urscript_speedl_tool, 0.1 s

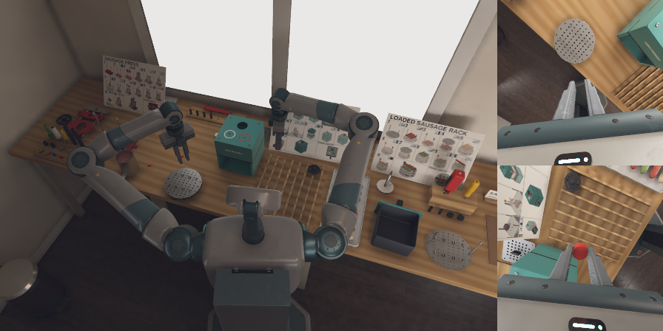R 89 1185 1068, 0 100 -1, -12 -1 -99, 33. L -317 1128 946, 0 100 0, 85 0 53, 21. Base. Camera 1446, -3 78 62, 100 4 0

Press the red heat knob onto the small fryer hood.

speedl(in_tool([-0.274, -0.098, -0.010, -0.03, -0.01, -0.09]), a=5) # right
rq_move(210) # right
speedl(in_tool([0.000, 0.000, 0.000, 0.00, 0.00, 0.00]), a=5) # left
rq_move(214) # left
set_base([0.000, 0.000, 0.00])
